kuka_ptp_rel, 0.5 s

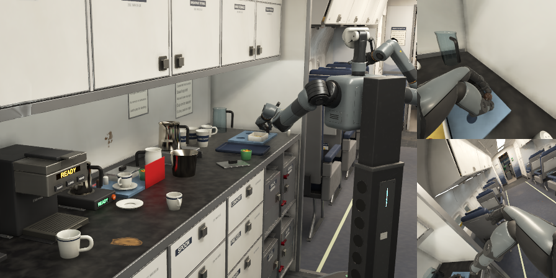R joints -8 71 74 143 -103 95 -66, 372 -298 462, 81 43 -40, 46 -89 -2, 96, tips 17 -13 122, 29 106 123, 6 107 125, -18 107 121. L joints 51 11 -40 57 22 -40 78, 777 -33 51, 19 -61 -77, -96 -29 -1, 15, tips 17 -31 123, 25 -63 124, 6 -63 124, -14 -43 56. Torso joints 729. Base. Camera -1722 1887 664, 84 -50 -21, -51 -86 0

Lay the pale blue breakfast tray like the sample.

L: PTP_REL {A1 0.27, A2 -1.24, A3 -0.36, A4 -2.61, A5 -0.58, A6 1.77, A7 0.20}
L: GRIP(0.8)
